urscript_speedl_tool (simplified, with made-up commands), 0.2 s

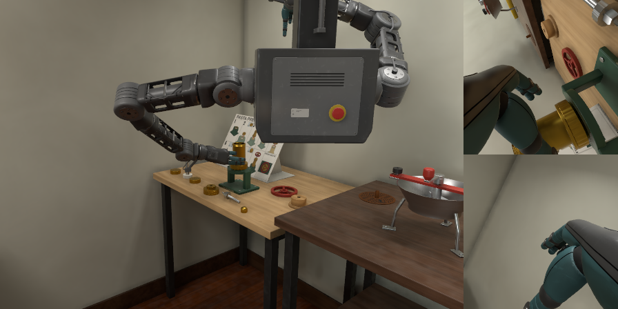R 229 -130 1642, 0 85 52, 20 -51 84, 96, tips 15 -12 123, 21 106 124, 4 106 125, -13 107 122. L 1 419 1541, 57 23 79, -81 -2 59, 96, tips 15 10 124, 23 -104 125, 6 -104 126, -11 -41 83. Base. Camera 564, 0 25 97, 100 0 0

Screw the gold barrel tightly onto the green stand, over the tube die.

right: speedl(in_tool([0.000, 0.000, 0.000, 0.00, 0.00, 0.00]), a=5)
right: rq_move(0)
right: set_thumb([0.000, 0.000, 0.000])
right: set_index([0.000, 0.000, 0.000])
right: set_middle([0.000, 0.000, 0.000])
right: set_ring([0.000, 0.000, 0.000])
left: speedl(in_tool([0.000, 0.000, 0.000, 0.00, 0.00, 0.00]), a=5)
left: rq_move(0)
left: set_thumb([0.000, 0.000, 0.000])
left: set_index([0.000, 0.000, 0.000])
left: set_middle([0.000, 0.000, 0.000])
left: set_ring([0.001, -0.001, -0.011])
set_base([0.000, 0.000, 0.00])
